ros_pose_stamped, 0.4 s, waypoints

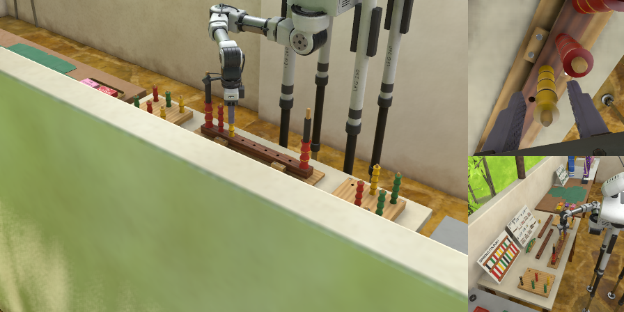R 539 -105 122, 0 0 -100, -77 -64 0, 44. Base. Camera 1873 991 1139, -64 -52 -57, -63 78 0
pose: {position: {x: 0.5392, y: -0.1046, z: 0.1218}, orientation: {x: 0.907, y: -0.422, z: 0.000, w: 0.001}}
gripper: {position: 0.0440}
base: {forward: 0.0000, left: 0.0000, turn_left: 0.000}

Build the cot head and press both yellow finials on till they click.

pose: {position: {x: 0.5390, y: -0.1031, z: 0.1554}, orientation: {x: 0.907, y: -0.422, z: 0.000, w: 0.001}}
